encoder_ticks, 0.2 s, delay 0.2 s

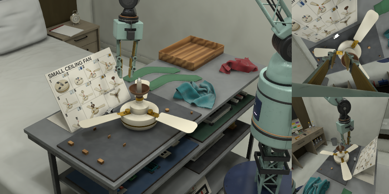R joints -5 32 102 14 41 65, 800 125 1067, 6 16 -98, -94 -33 -12, 36. Torso joints 148. Base. Camera 627 1719 1885, 4 -86 -51, -100 -5 0
1988,2417,3214,2204,2518,2793,36,148,0,0,2048

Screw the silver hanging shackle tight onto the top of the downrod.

2015,2444,3227,2296,2465,2376,36,148,0,0,2048
